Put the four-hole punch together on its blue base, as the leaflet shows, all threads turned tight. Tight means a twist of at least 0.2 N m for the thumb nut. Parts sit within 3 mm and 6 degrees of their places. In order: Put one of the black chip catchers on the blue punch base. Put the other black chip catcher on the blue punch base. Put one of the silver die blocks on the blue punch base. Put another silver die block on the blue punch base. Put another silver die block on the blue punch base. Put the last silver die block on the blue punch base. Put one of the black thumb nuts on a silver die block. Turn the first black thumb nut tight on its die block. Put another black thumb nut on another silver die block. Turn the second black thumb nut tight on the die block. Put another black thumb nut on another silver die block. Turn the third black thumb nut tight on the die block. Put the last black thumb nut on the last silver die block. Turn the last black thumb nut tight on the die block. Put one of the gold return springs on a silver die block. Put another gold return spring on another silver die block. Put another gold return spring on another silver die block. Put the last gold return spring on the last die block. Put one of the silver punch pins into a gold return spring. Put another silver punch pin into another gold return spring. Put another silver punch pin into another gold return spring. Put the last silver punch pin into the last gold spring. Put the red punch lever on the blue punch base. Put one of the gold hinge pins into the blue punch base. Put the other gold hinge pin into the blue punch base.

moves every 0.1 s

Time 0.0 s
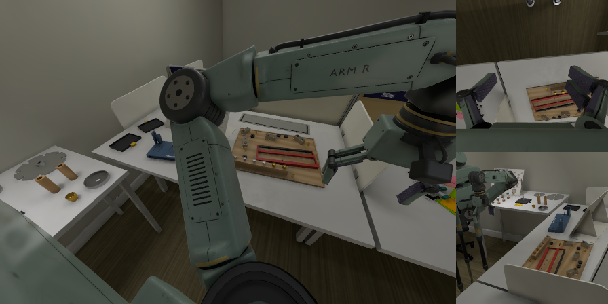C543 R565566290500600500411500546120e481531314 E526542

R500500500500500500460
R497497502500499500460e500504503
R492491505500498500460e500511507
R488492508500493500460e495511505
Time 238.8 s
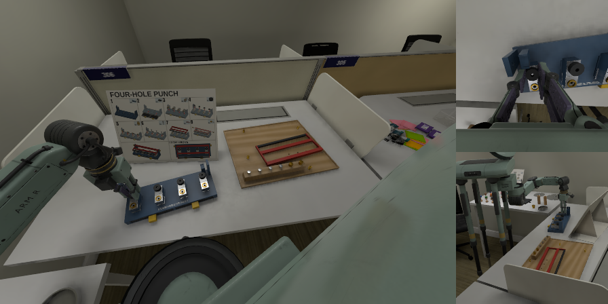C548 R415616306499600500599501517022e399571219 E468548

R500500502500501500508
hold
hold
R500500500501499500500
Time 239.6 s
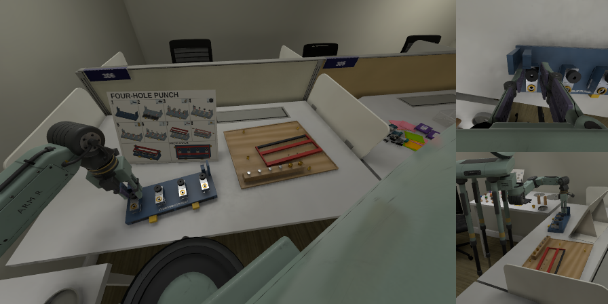C548 R415617307499600500593500538030e399571219 E468548

R500500500500479500500e501494499
R500499500500479500500
R500500500500479500500
R500500500500481500500
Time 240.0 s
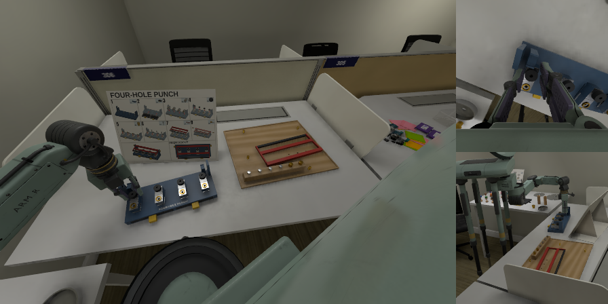C548 R415616307499600500577500563030e399568219 E468548

R500500500500488500500
hold
hold
R500500500500500500483
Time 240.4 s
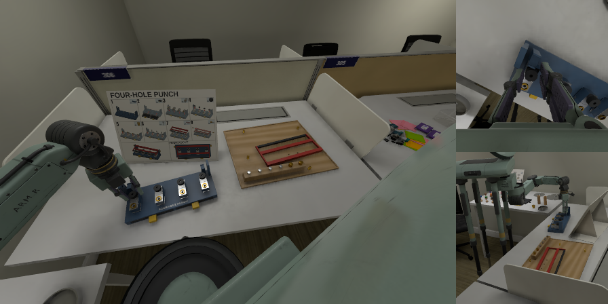C548 R415616307499600500573500569030e399568219 E468548

hold
hold
hold
hold
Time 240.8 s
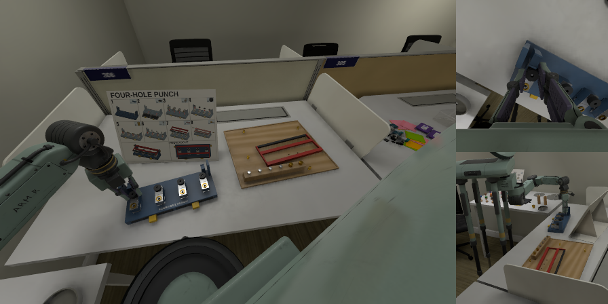C548 R415616307499600500572501569022e399568219 E468548

hold
R501500501500502499500
R501500501500507499500
R501500501501512500500e500501498
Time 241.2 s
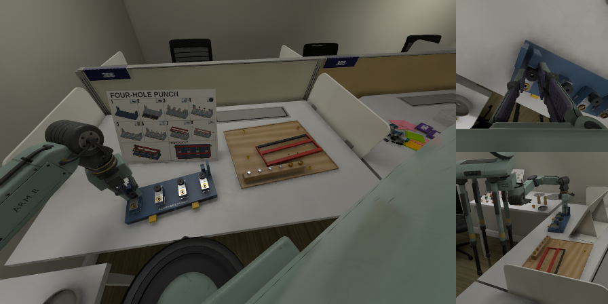C548 R415616307500600499576501565022e399568219 E468548

R501500501501516500500
R501500501500518500500
R501500501500518500500
R501500501500518500500
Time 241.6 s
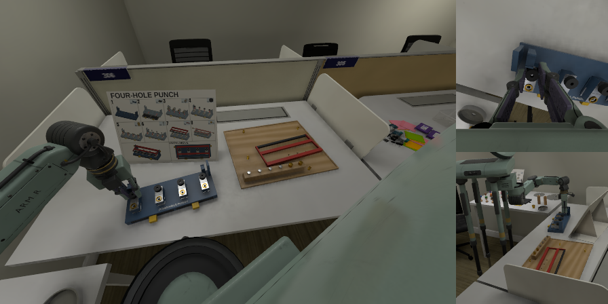C548 R415617307499600500588501548023e399569219 E468548

R501500500500518500500
R501500500500517500500e500502500
R501500500500512500500
R500500501
